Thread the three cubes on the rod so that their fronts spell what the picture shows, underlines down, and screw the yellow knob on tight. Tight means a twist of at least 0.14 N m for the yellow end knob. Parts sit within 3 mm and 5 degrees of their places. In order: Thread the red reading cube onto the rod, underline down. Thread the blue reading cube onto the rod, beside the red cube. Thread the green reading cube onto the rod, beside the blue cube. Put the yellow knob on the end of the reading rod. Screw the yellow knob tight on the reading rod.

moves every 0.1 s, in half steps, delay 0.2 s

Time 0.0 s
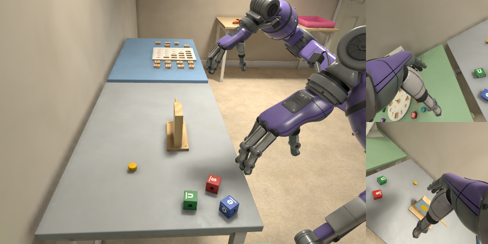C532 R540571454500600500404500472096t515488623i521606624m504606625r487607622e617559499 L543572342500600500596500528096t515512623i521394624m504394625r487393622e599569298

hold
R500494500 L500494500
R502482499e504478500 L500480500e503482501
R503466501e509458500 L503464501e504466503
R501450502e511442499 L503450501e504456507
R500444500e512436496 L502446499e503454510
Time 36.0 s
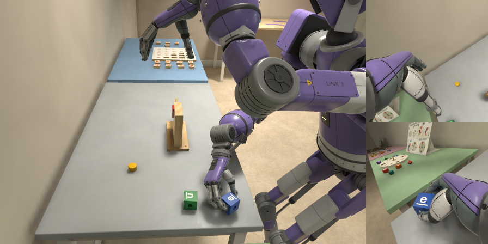C532 R541648380543571444422499438036t515522624i523573625m506573625r490540559e582625482 L492547412500600500600500506096t515512623i521394624m504394625r487393622e541546360

Rt501517496m500492498
Rr500501499
Rt501520495i499490498m500490497
Rt502522494r500501499
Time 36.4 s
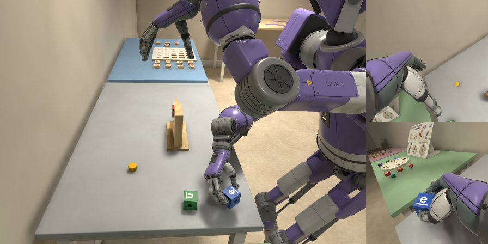C532 R540643380543571445422499438037t516522624i523574625m506574625r490541557e580624483 L492548412500600500600500506096t515512623i521394624m504394625r487393622e541546360

R499500507499500498500t502523494i499489498m500489497
R498500522
R495502546499502494500t502524494i499488498m499488497r500501500
R492504576497504490500
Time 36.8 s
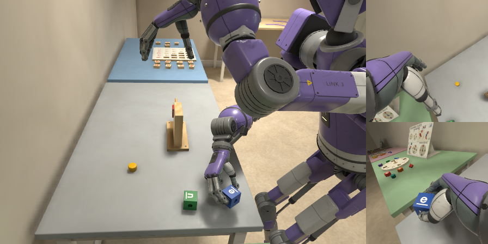C532 R540643382544570444422500438036t515522624i523574625m507574625r490543556e580624485 L492547412500600500600500506096t515512623i521394624m504394625r487393622e541546360

R488506599496506488500
R487506613495506487500t502522494i499489498
R487506617497506486500t502521495m500489497
R489504617497506486500t502520495i499490498m500490497
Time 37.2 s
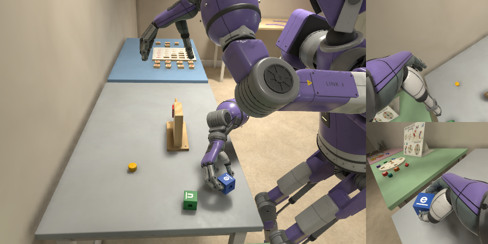C532 R538644400547566441419504441036t515522624i523574625m506574625r490543556e584621499 L492547412500600500600500506096t515512623i521394624m504394625r487393622e541546360

R490504616498508488500t502519495
R491504617498508488500i499491498m500491497
R490504618499508489500t501518495
R489504617500508491500
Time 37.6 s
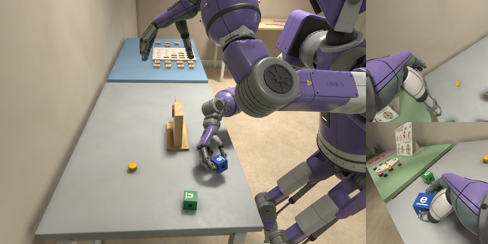C532 R536645424549560437417511445037t516522624i523574625m506574625r490543556e590615516 L492547412500600500600500506096t515512623i521394624m504394625r487393622e541546360

R489504617500510491500t501521494i499490498m500490497
R491502613500510491500t502525493i499488498m500488496
R490502616501510493500t502526492i499487497
R489502617502510495500m499487496
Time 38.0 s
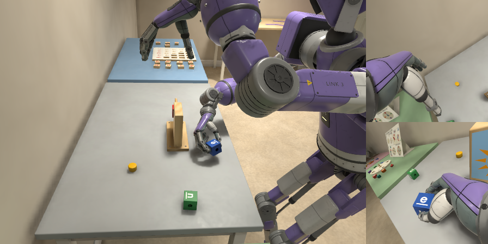C532 R534645448548557433414516451036t516522624i523574625m506573625r490543556e596607528 L492547412500600500600500506096t515512623i521394624m504394625r487393622e541546360

R484502617502512495500t502526493
R484500612503512496500
R481500614504512498500t502524494i499488498m500488497
R477500611506512499500t501522494i499490498m500490497
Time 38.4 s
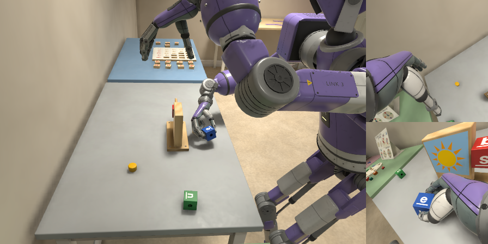C532 R531645472544557430411519459036t516522624i523573625m506573625r490543556e601600535 L492547412500600500600500506096t515512623i521394624m504394625r487393622e541546360

R472498610507512501500t501520495
R467494610506514503500t501518495i500491498m500491497
R462492608507514505500t501517496
R457490604508514507500
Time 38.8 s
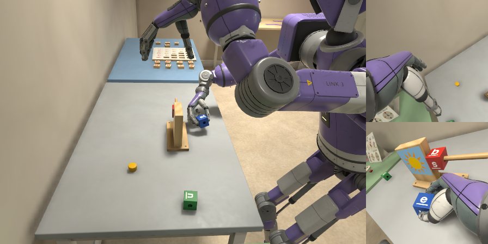C532 R525645495537560429407519468037t516522624i523574625m506573625r490543556e601596538 L492547412500600500600500506096t515512623i521394624m504394625r487393622e541546360

R450482598510516511500t501521495i499490499m499490497
R443478593509516513500t502523494i499490498m499489497
R435470583510516515500
R426464570509516518500t502522494
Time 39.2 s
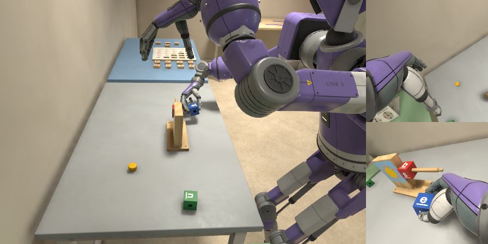C532 R514642516525566429403514480037t515522624i524573625m506573625r490543556e596593539 L492547412500600500600500506096t515512623i521394624m504394625r487393622e541546360

R426460552507516519500
R432462533507514517500
R450472513505510513500e477490499
R476486488
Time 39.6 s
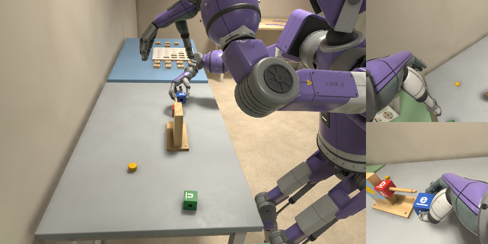C532 R499634527508571430400503491036t515522624i524573625m506573625r490544556e586591537 L492547412500600500600500506096t515512623i521394624m504394625r487393622e541546360

R493496479
R501500484501500502500
hold
hold
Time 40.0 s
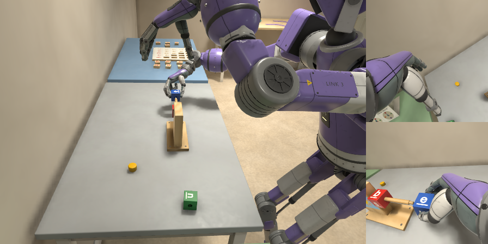C532 R496632525505572431400500493036t515522624i524573625m506573625r490544556e587591537 L492547412500600500600500506096t515512623i521394624m504394625r487393622e541546360

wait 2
R501500497
R500500496499500498500
R501498493
R501498488497502499500
R502498483
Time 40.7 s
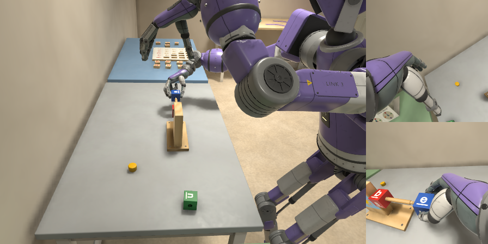C532 R496632524505572431400500493036t515522624i524573625m506573625r490544556e587591538 L492547412500600500600500506096t515512623i521394624m504394625r487393622e541546360

R502500478
R501500479
R501500481
R501498481
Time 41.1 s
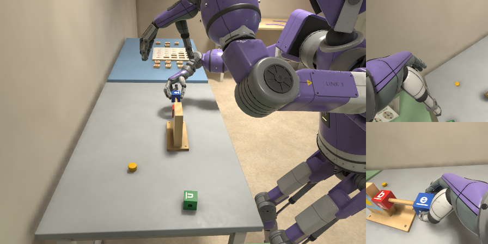C532 R496632521505572430400500494036t515522624i524573625m506573625r490544556e589592538 L492547412500600500600500506096t515512623i521394624m504394625r487393622e541546360

R501500488
R499500494
hold
hold
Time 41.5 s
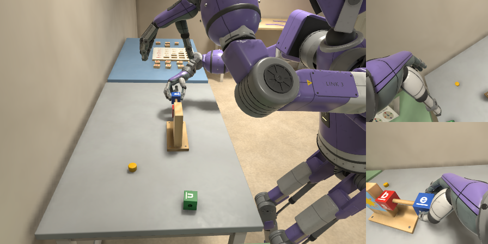C532 R496632518505572430400500494036t515522624i524573625m506573625r490544556e590592538 L492547412500600500600500506096t515512623i521394624m504394625r487393622e541546360

hold
R501500493
R502500483
R503500467
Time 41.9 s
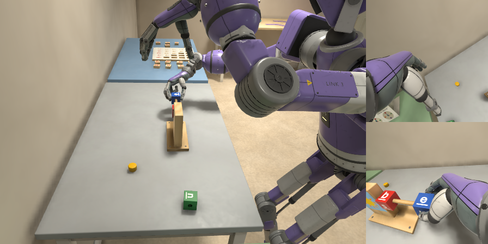C532 R496632517505572430400500493036t515522624i524573625m506573625r490544556e590592538 L492547412500600500600500506096t515512623i521394624m504394625r487393622e541546360

R504500455
R504500444
R503500442
R504502448
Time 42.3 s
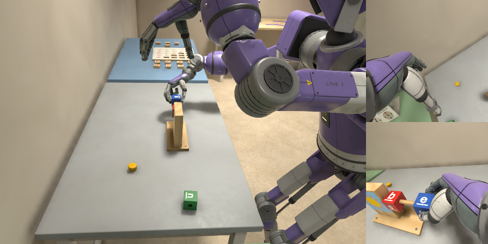C532 R497632508505572430400500493036t515522624i524573625m506573625r490544556e592593538 L492547412500600500600500506096t515512623i521394624m504394625r487393622e541546360

R503502458
R502502470
R504506473t504522495i498491499m500490497
R504506482498500501500
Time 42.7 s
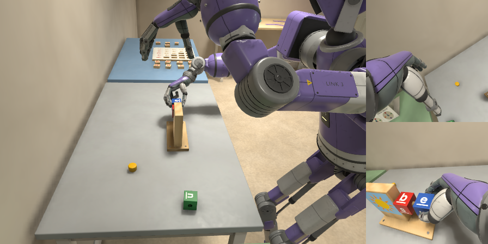C532 R497632500504572431400500493036t515522624i524573625m506573625r490544555e593594538 L492547412500600500600500506096t515512623i521394624m504394625r487393622e541546360

R502506487t503516497i499493499m500492498
Rt500506499i500497499m500497499
R502506495499500498500t499500500i501500500m500501500
Rt499499500i501501500
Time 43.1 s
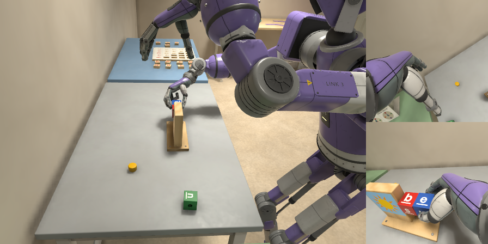C532 R498632498504572431400499493037t516521624i523574625m506573625r490544555e594594538 L492547412500600500600500506096t515512623i521394624m504394625r487393622e541546360

Rt500499500i501502500m500502500
Rt500498500i500503500m500502500
Rt500494500i500506500m500506500r500499502
Rt500492500i500506500m500506500r500497504
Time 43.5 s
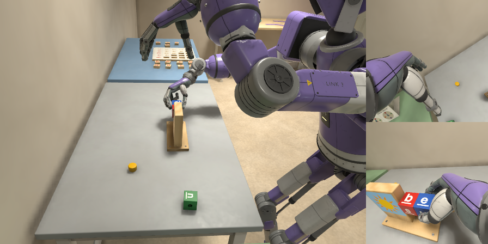C532 R498632497504572431400499493042t515519625i524576625m506576625r490544555e593594538 L492548412500600500600500506096t515512623i521394624m504394625r487393622e541546360

Rt500494500i500504500r500497509
Rr500498507
Rr500497508
Rr500500510
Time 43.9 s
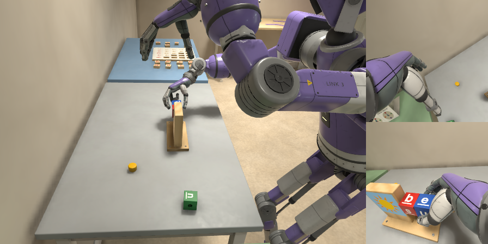C532 R498632497504572431400499493055t515512625i524581626m506581625r490541561e594594538 L492547412500600500600500506096t515512623i521394624m504394625r487393622e541546360

hold
Rr499502509
Rr499502507
hold
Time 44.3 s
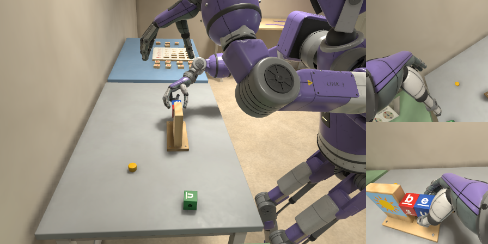C532 R498631497503573431400499494055t515511625i524581626m506582625r490539566e594594538 L492547412500600500600500506096t515512623i521394624m504394625r487393622e541546360

hold
R501506506
R500496513r500502504
R500478525r500501503
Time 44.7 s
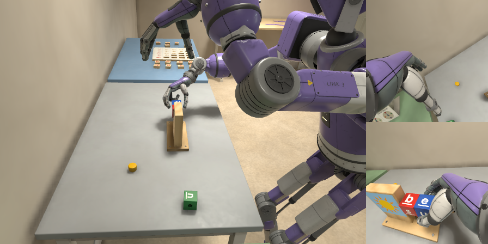C532 R498631497504573431400499494055t515511625i524581626m506582625r490540569e594593538 L492547412500600500600500506096t515512623i521394624m504394625r487393622e541546360

R496458527499498498500i500501500m500501500r500501503
R494442501503494496500r500499497e483466516
R493438461506490495500r500499495
R493436427511488492500r500499494
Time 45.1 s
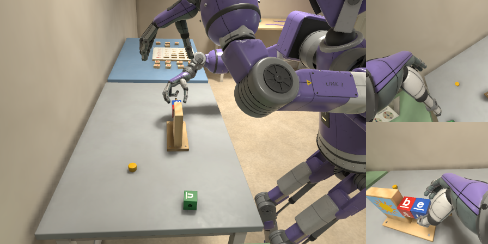C532 R497622499507573432400501491056t515511625i524582626m506582625r490541570e592589540 L492547412500600500600500506096t515512623i521394624m504394625r487393622e541546360

R495442408514488493500
R497452395516488492500
R500464387517490493500
R501476382520494494500
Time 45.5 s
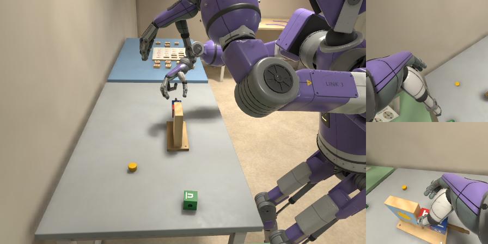C532 R497612483516578440402508484056t515511625i524582626m506582625r490540566e583585539 L492547412500600500600500506096t515512623i521394624m504394625r487393622e541546360

R504490383521496496500
R504504383521498496500
R506516382521500496500
R507524384520502499500
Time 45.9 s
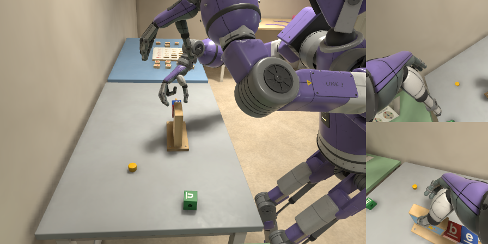C532 R497610460521585452403514482056t515511625i524582626m506582625r490540566e569588530 L492547412500600500600500506096t515512623i521394624m504394625r487393622e541546360

R510530384521502501500
R513536387522504502500
R515540386522504504500
R517542390522506504500
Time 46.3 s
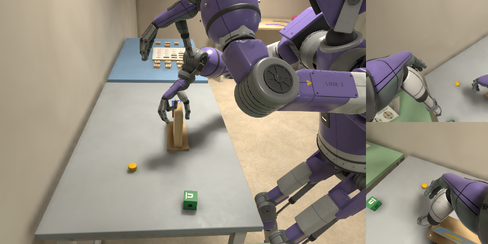C532 R499616436521591465402517486056t515511625i524582626m506582625r490540566e557594513 L492547412500600500600500506096t515512623i521394624m504394625r487393622e541546360

R519542393523508506500
R522544391523508509500e470512396
R525544388522508511500e478508389
R528542393522510511500e488508387
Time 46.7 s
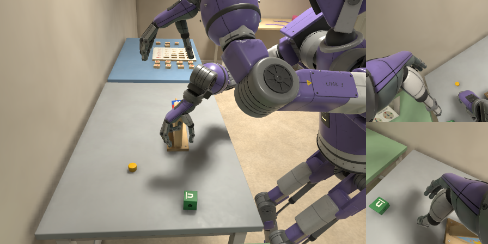C532 R503625414516597480401515493056t515511625i524582626m506582625r490540566e549598492 L492547412500600500600500506096t515512623i521394624m504394625r487393622e541546360

R531544391521510514500e496510380
R534546397520510517500e506508382
R532546406520508517500e507496393
R522544439513506511500e502486431
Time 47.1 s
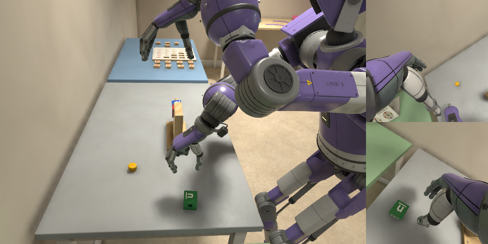C532 R509634393506600494400506502056t515511625i524582626m506582625r490540566e548599468 L492548412500600500600500506096t515512623i521394624m504394625r487393622e541546360

R510542472e498488470
R502528495e495494496
R500512500500500500500
hold
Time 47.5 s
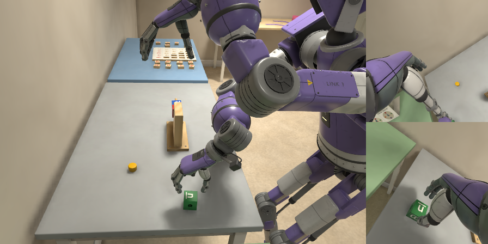C532 R511642384500600500400500505056t515511625i524582626m506582625r490540566e548597458 L492548412500600500600500506096t515512623i521394624m504394625r487393622e541546360

hold
hold
hold
hold
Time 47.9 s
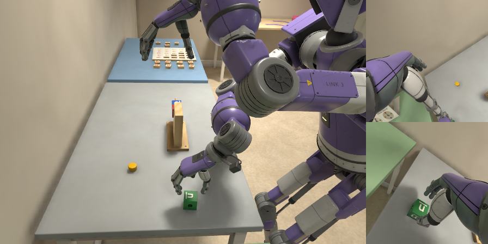C532 R511643384500600500400500505056t515511625i524582626m506582625r490540566e548597458 L492547412500600500600500506096t515512623i521394624m504394625r487393622e541546360

R501516502e497496504
R499532503e496492505
R499544503e499500503
R498546501
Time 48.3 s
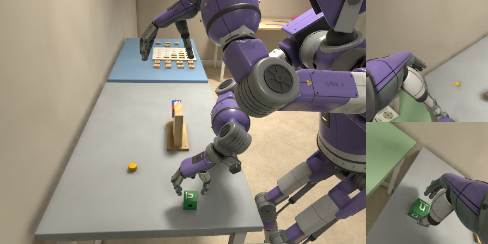C532 R511646385500600500400500505056t515511625i524582626m506582625r490540566e548596459 L492547412500600500600500506096t515512623i521394624m504394625r487393622e541546360

R500540500
R500526500
R500514500
hold
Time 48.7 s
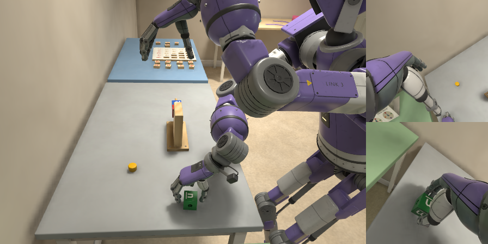C532 R511654385500600500400500505056t515511625i524582626m506582625r490540566e549598458 L492547412500600500600500506096t515512623i521394624m504394625r487393622e541546360

hold
Rt500503500i500497500m500497500
Rt500508500i500492500m500492500
Rt500501500i500499500m500498500
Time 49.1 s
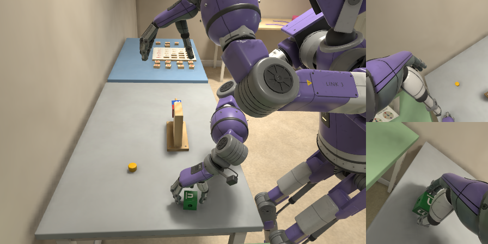C532 R511654385500600500400500505055t515512625i524582626m506582625r490540566e549598458 L492547412500600500600500506096t515512623i521394624m504394625r487393622e541546360

Rt501510499i499496499m500496499r500500499
Rt500501500i500497500m500498500r500500501
Rt500504500i500495500m500495500r500500501
Rt500503500i500496500
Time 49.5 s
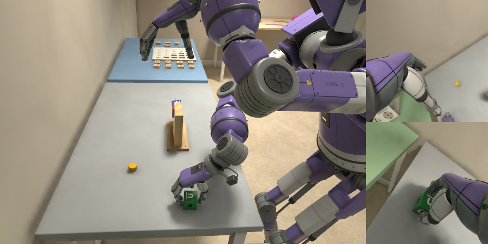C532 R511654385500600500400500505042t515519624i523576625m506576625r490540566e549598458 L492547412500600500600500506096t515512623i521394624m504394625r487393622e541546360

Rt500502500i500498500m500498500
Rt501514498i499494499m500495499r500500498
Rt502526493i499488497m500489496r500500497
Rt503533489i498483496m500485495
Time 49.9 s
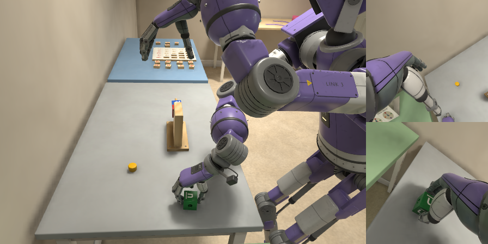C532 R511654385500600500400500505039t515520625i524574625m506574625r490540566e549598458 L492547412500600500600500506096t515512623i521394624m504394625r487393622e541546360

R500490500t503530490i498484496r500500497
R500478500i498483496m499484495r500500497
R500460500t502527491i499484496m499485495
R500450500t502525493i499485497m499486496r500500497e480472506
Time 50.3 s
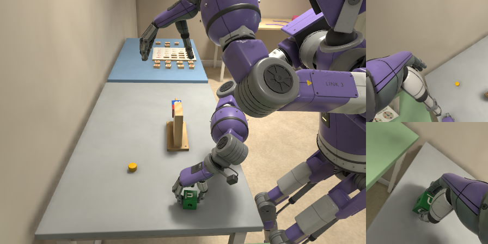C532 R511652385500600500400500505036t515522624i523573625m507573625r490540562e549598459 L492547412500600500600500506096t515512623i521394624m504394625r487393622e541546360

R500452500t502522494i499488498m500489497e476464506
R500470500500500500500t502520495m500490497r500501497e481472503
R500486500t501518496i499490498m500491498r500501497e492486502
Rt501516497i499491498m499492498
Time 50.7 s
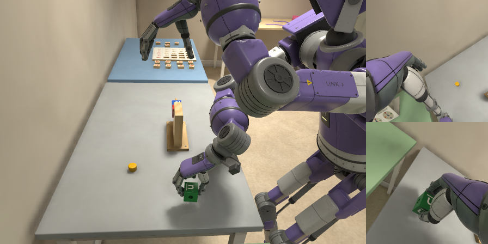C532 R511643385500600500400500505036t515522624i524573625m507573625r490540559e545592459 L492548412500600500600500506096t515512623i521394624m504394625r487393622e541546360

Rt501514497i499492498r500501498
Rm499493498
Rt501516497m500493498r500502499
Rt502519496i499491499m500491498
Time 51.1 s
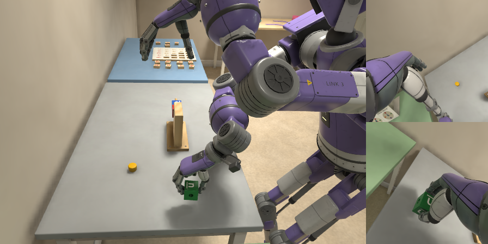C532 R511643385500600500400500505037t515521624i524573625m506573625r490542556e545592460 L492548412500600500600500506096t515512623i521394624m504394625r487393622e541546360

Rt502522495i499489498m500490497
hold
Rt501520495
Rt501518496i499490498m500491497
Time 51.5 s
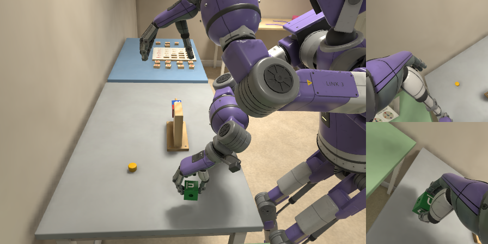C532 R511643385500600500400500505037t515521624i524573625m506573625r490543556e545592459 L492547412500600500600500506096t515512623i521394624m504394625r487393622e541546360

R501500506504496500500i499491498
R503500519509490500500t501517496
R505502540519478501500
R507504562530468500500m499492498
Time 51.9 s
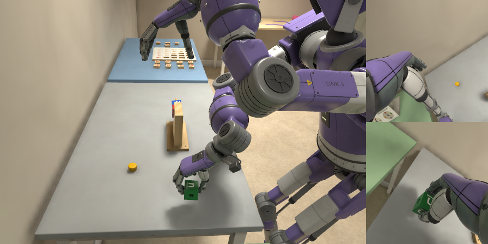C532 R512643387500600503400500502037t515521624i524573625m506573625r490543556e544591461 L492547412500600500600500506096t515512623i521394624m504394625r487393622e541546360

R508504575537460501500t502519496e480476553
R510504580540458499500e480470556
R512504584540456499500e483470558
R514506587542456498500e488470558
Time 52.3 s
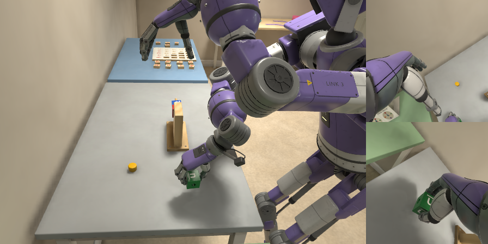C532 R513644402495597526403502476037t515521624i524573625m506573625r490543556e541587471 L492548412500600500600500506096t515512623i521394624m504394625r487393622e541546360

R514504587542456498500e489468557
R513504590542456498500e491466557
R513504590542458498500e494466557
R513502595542458498500e497464558
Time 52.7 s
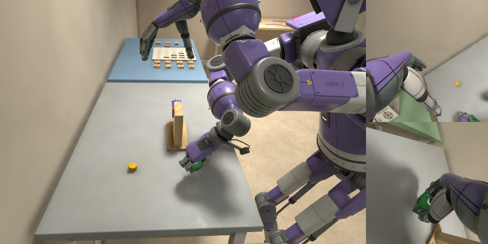C532 R516644421483585549415513448037t515521624i524573625m506573625r490543556e538581483 L492548412500600500600500506096t515512623i521394624m504394625r487393622e541546360

R513502595542458498500e500464556
R513502599542456498500e505462561
R512502600542458498500e506462560
R510502605544458497500e511462560
